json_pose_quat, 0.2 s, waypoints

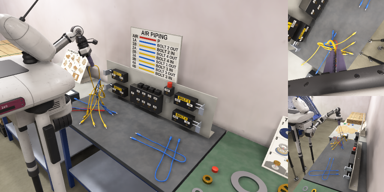R 639 250 1248, 24 -24 -94, -70 -71 0, 5. Base. Camera -150 -853 1705, 69 57 -46, 65 -76 4
{"arm": {"position": [0.639, 0.250, 1.248], "rotation": [0.066, 0.911, -0.374, 0.159], "gripper": 0.005}, "base": [0.000, 0.000, 0.000]}

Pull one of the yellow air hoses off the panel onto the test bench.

{"arm": {"position": [0.642, 0.215, 1.271], "rotation": [0.076, 0.910, -0.364, 0.182], "gripper": 0.000}}
